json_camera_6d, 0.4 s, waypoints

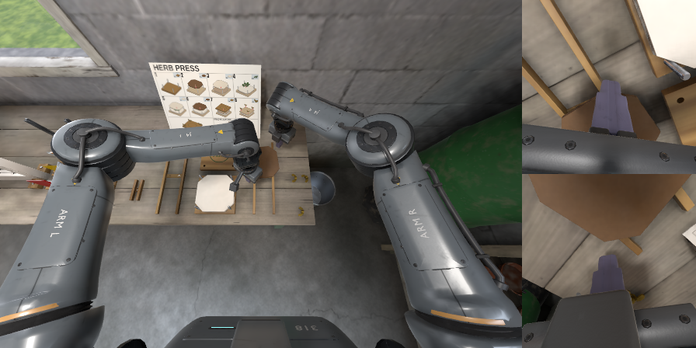R 81 -131 773, 0 36 93, -79 -58 22, 0. L -45 18 713, 0 36 93, -78 -58 23, 0. Base. Head 0 69. Camera 728, 0 -37 -93
{"right": {"position": [0.081, -0.131, 0.773], "rotation": [-0.616, 0.733, -0.287, -0.787, -0.576, 0.221], "gripper": 0.000}, "left": {"position": [-0.045, 0.018, 0.713], "rotation": [-0.620, 0.731, -0.284, -0.785, -0.577, 0.226], "gripper": 0.000}, "base": [0.000, 0.000, 0.000], "head": [0.000, 1.197]}

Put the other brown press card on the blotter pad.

{"right": {"position": [0.076, -0.116, 0.799], "rotation": [-0.616, 0.735, -0.286, -0.788, -0.572, 0.228], "gripper": 0.000}, "left": {"position": [-0.042, 0.026, 0.743], "rotation": [-0.621, 0.731, -0.285, -0.784, -0.578, 0.226], "gripper": 0.000}, "base": [0.000, 0.000, 0.000], "head": [-0.003, 1.196]}
